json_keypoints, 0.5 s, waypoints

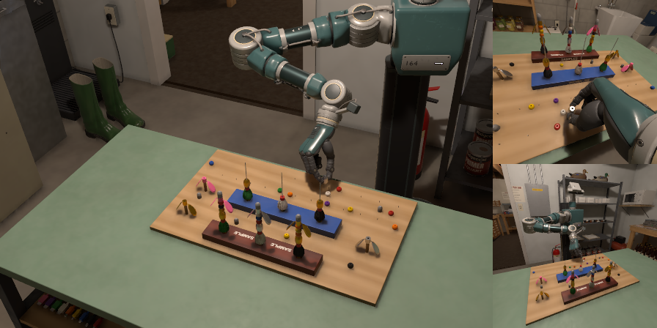R 465 -264 59, 37 26 -89, 57 -82 0, 4, tips 15 32 124, 17 57 126, 6 44 70, -10 40 61, -21 40 55. Base. Camera 1659 -247 1054, -77 -14 -62, -13 99 -6
{"arm": {"points": [420.4, -294.9, 165.8, 458.4, -254.1, 58.9, 472.0, -273.6, 58.9], "thumb": [14.7, 31.5, 124.1], "index": [17.2, 56.8, 126.0], "middle": [6.4, 43.7, 69.5], "ring": [-9.7, 40.2, 61.1], "little": [-20.8, 39.6, 55.4]}, "base": [0.0, 0.0, 0.000]}

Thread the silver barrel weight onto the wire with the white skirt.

{"arm": {"points": [472.1, -349.8, 243.5, 511.6, -310.7, 136.7, 522.9, -327.2, 136.7], "thumb": [16.8, 45.9, 120.0], "index": [18.3, 42.8, 120.2], "middle": [6.4, 43.7, 64.2], "ring": [-9.7, 40.8, 57.9], "little": [-20.8, 40.1, 52.5]}}
